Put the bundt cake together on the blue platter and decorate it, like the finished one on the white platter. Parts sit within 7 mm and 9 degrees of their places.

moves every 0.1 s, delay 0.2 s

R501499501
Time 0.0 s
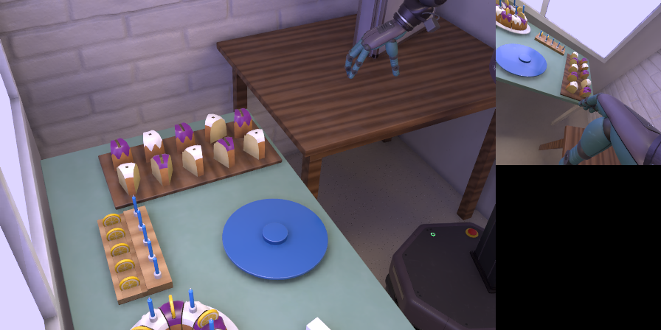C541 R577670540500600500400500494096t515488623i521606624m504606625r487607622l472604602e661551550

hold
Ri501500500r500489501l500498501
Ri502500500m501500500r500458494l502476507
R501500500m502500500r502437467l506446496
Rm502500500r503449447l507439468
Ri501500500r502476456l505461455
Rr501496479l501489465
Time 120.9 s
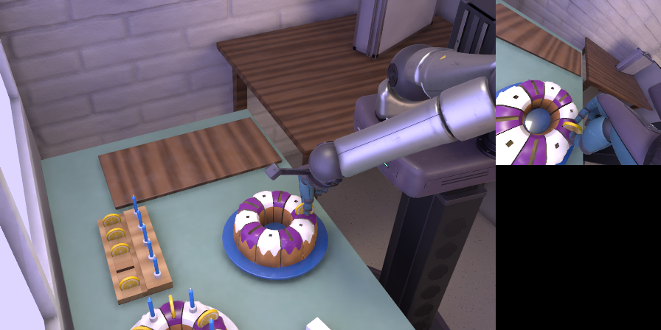C541 R530706457500600496494504600009t515530624i515564626m506544574r490540566l479539559e596596405

R487460495500496500500
R470466489501495500500
R454480483501495500500e481504494
R442494478501495500500e465516486
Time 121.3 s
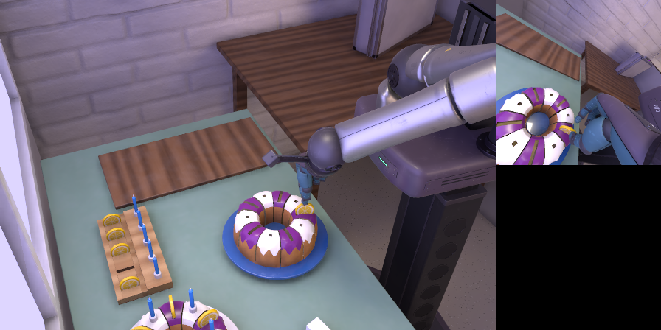C541 R527696456500600496491504600009t515530624i515564626m506544574r490540566l479539559e600591409

R438503476501495500500
R437507476500495500500
R438509476500495501500
R438510476500495501500
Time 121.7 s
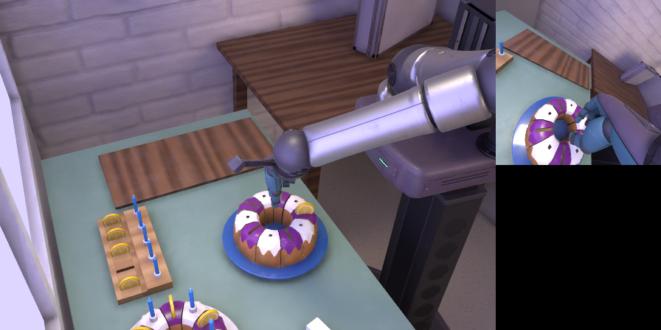C541 R509694448501600497486503599009t515530624i515564626m506544574r490540566l479539559e590594406

R439510476500495501500
R439510476500495501500
R439510477500494501500
R439510477500494501500
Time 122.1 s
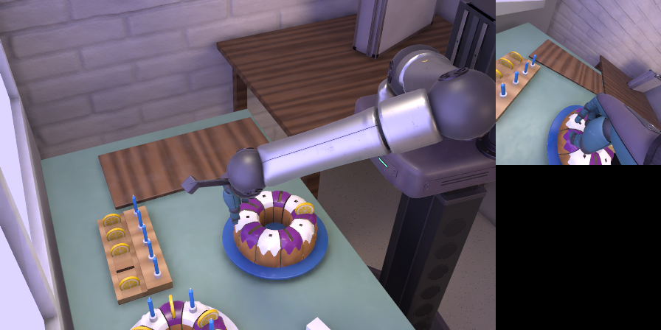C541 R487697439501600498480502598009t515530624i515564626m506544574r490540566l479539559e574601403

R439510477500494500500e455531503
R439510476500495500500e454533506
R439511476500495501500
R440514476500495501500
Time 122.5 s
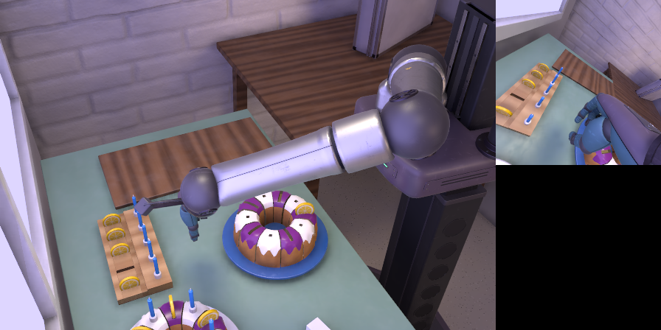C541 R466701430501600499473502596009t515530624i515564626m506544574r490540566l479539559e559610403

R442518477500495501500
R446525479500495501500
R453531482500494501500
R468531488500494501500
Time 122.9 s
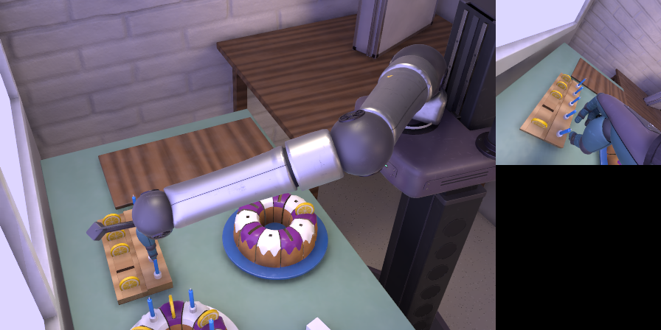C541 R446706422501600500468501595009t515530624i515564626m506544574r490540566l479539559e542622407

R483525493
R494515497499497501500
hold
R500502500
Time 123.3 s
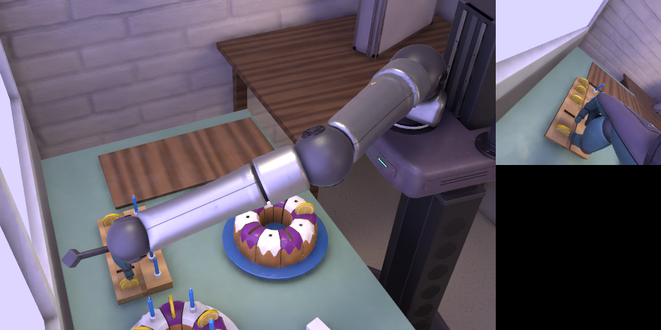C541 R435716418500600500463500593009t515530624i515564626m506544574r490540566l479539559e530635414

R501500501500500500500
hold
hold
hold
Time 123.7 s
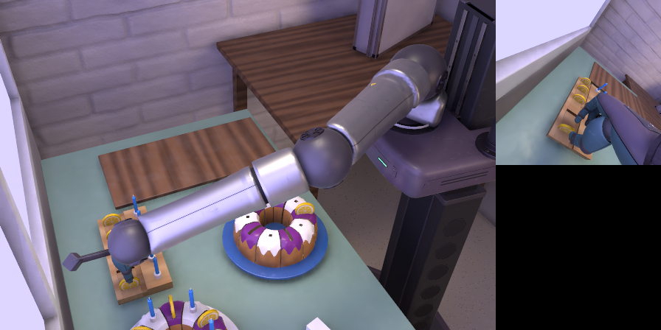C541 R435717417500600500462500592009t515530624i515564626m506544574r490540566l479539559e529636414

hold
hold
hold
R501498501
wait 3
R501506502
R501513502
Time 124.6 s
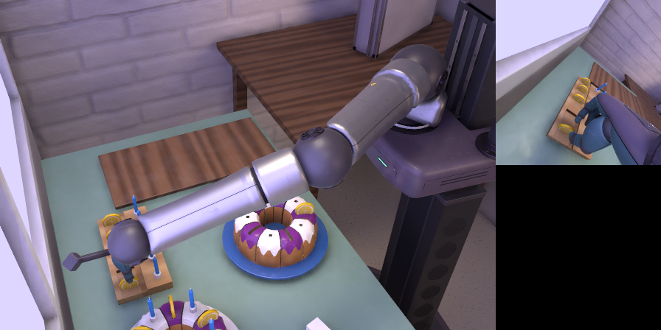C541 R435717417500600500462500593009t515530624i515564626m506544574r490540566l479539559e529636414

R501518502
R501518501t500505500i500495500
R501513501
R501507501t500505500i501494500
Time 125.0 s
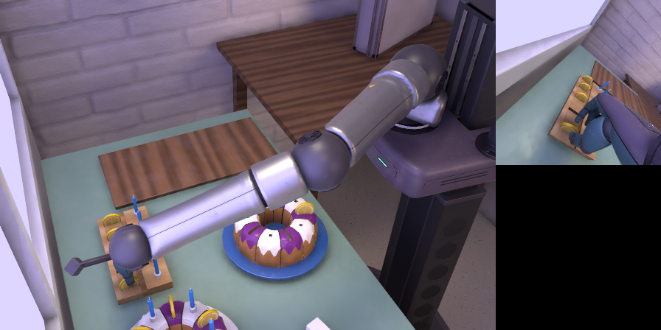C541 R435721417500600500462500593009t515530624i515563626m506544574r490540566l479539559e529638415

R501503502t500505500i501494500
Rt500504500i501494500
Rt500504500i501494500
Rt500501499i500497499
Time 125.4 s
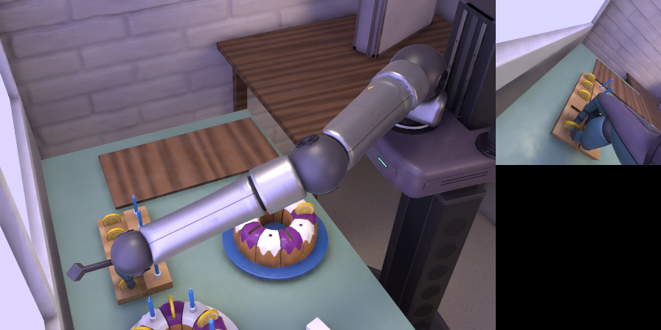C541 R435724417500600500462500593000t515536624i516556626m506544574r490540566l479539559e528641415

Rt500502499i500497498m500500499r500500499l500500499
Rm500500498
R501494501i500498499r500500498l500500498
R501486501m500500498
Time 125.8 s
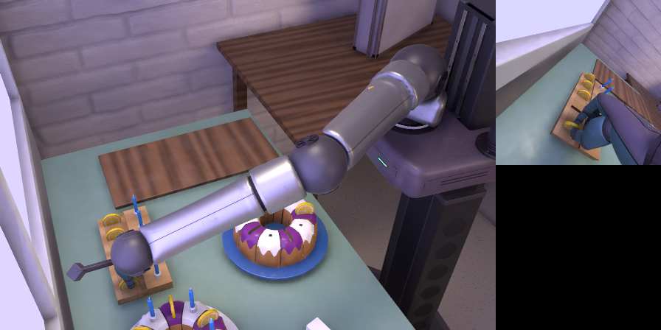C541 R435724417500600500462500593000t515536624i516554626m506544574r490540565l479539559e528641415

R501470501
R501453502
R507443504500497500500e518462488
R520443509500494500500
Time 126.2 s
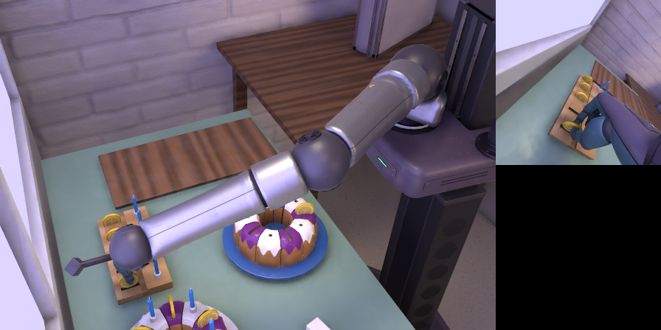C541 R435719417500600500462500593000t515536624i516555626m506544572r491540564l479539557e529638415

R537454515500491500500
R552468521500491500500
R562483526500492500500
R567492528500493500500
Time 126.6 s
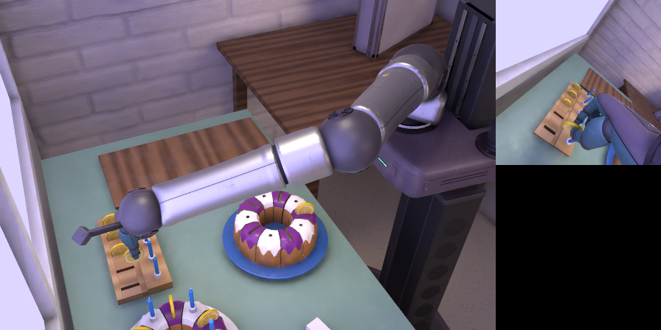C541 R442701420500600500456500590000t515536624i516555626m506544571r491540564l479539557e538623409

R568496529501492500500
R568497528501492500500e556469494
R568498528501492500500e553471499
R567498529500492499500e551471503
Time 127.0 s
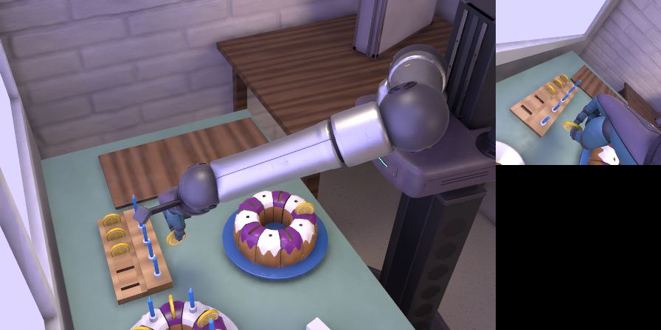C541 R464698429499600499447500585000t515536624i516555626m506544571r491540564l479539557e558608404

R567498529500492499500e549471507
R566497528500492499500e547472510
R558498524501493500500e542476511
R545498519501495500500e532482510
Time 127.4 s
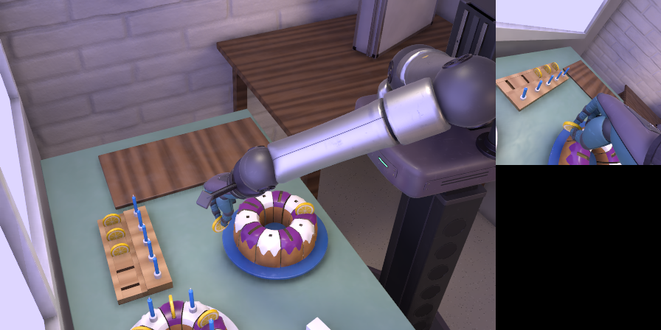C541 R486697438500600499439500579000t515536624i516555626m506544571r491540564l479539557e576597404

R529499513e520489507
R514499507500498499500e510495504
Re504499501
hold
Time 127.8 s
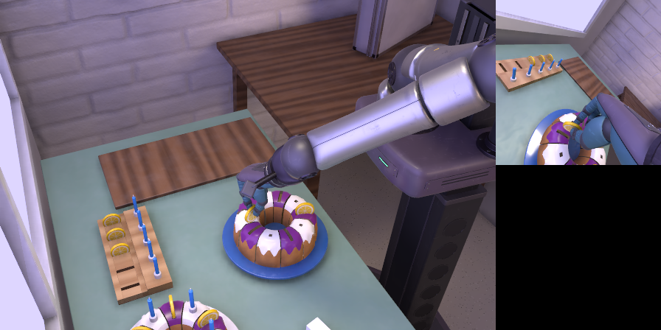C541 R501697444500600500434500575000t515536624i516555626m506544571r491540564l479539557e588590408

hold
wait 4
R500500501
hold
hold
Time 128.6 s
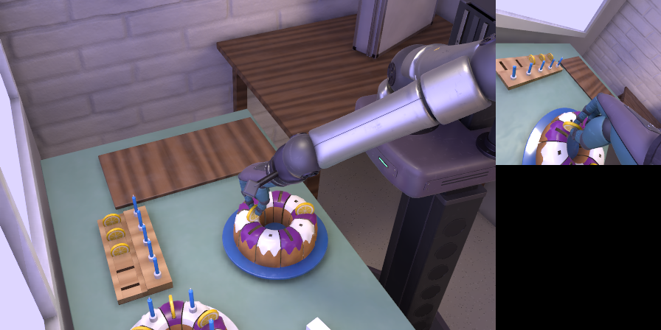C541 R501697444500600500434500575000t515536624i516555626m506544571r491540564l479539557e589590408

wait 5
R501506501499503500500
R502511501498505499500
R502515501498505499500
R501515501498504499500
R501514501
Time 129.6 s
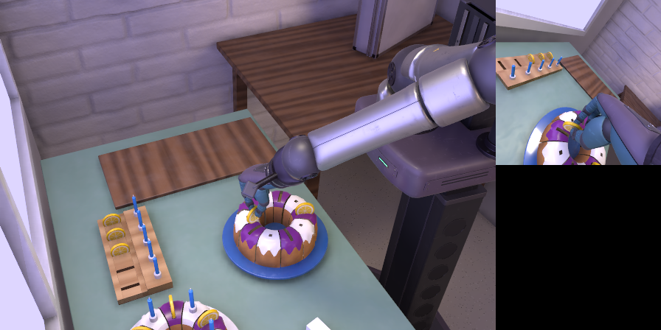C541 R501698444501600499436501577000t515536624i516555626m506544571r491540564l479539557e587591408

R501513501
R501512501
R500511501
R500508501
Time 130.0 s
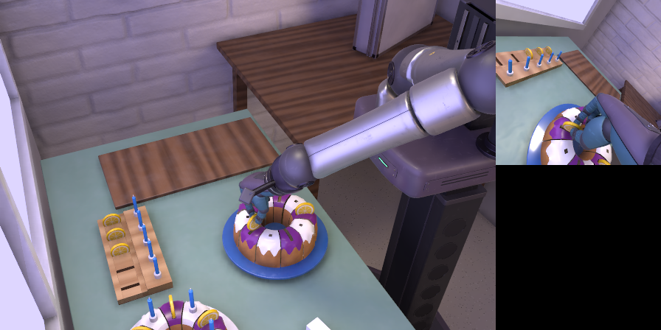C541 R502703444502600498438503579000t515536624i516555626m506544571r491540564l479539557e584593406

hold
hold
hold
Ri500498500
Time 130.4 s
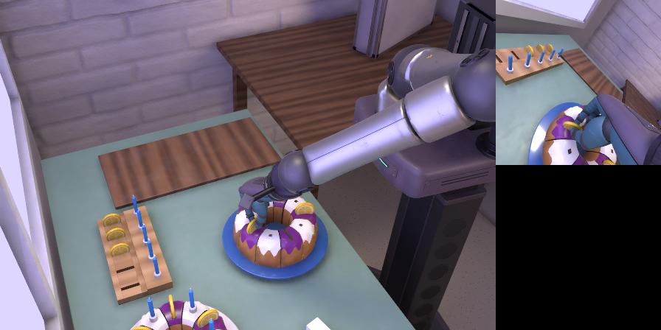C541 R501707444502600498438503579000t515536624i516555626m506544571r491540564l479539557e583595405

Rt500501500i500499500
R501499501t500499500i500501500
Rt500496500i500503499
Rt500494500i499505500
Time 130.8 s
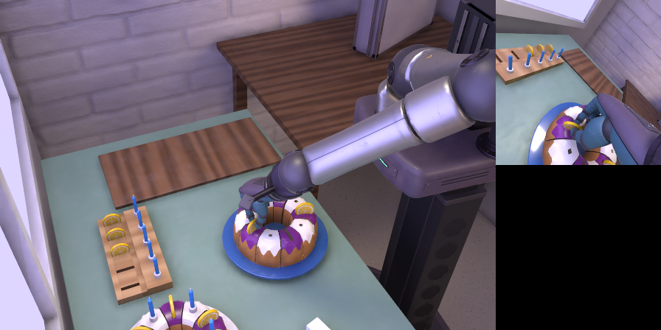C541 R502707444502600498438503579000t515536624i516555626m506544571r491540564l479539557e583595405

Rt500493500i499508500m500500501r500500501l500500501
Rt500497500m500500502r500500502l500500502
hold
Rm500500502
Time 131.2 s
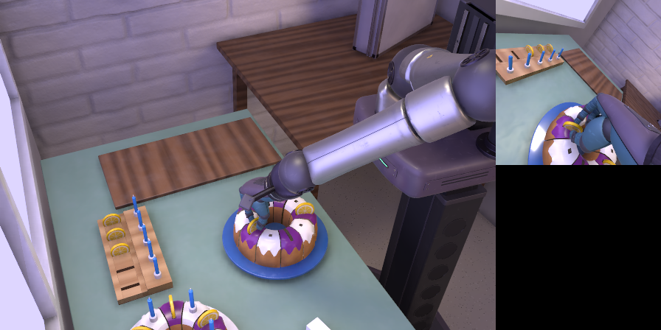C541 R502707444502600498438503579006t515531624i516560626m506544572r491540564l479539557e583595405

hold
R501498502
R501492502
R500483501
R496469501500501500500
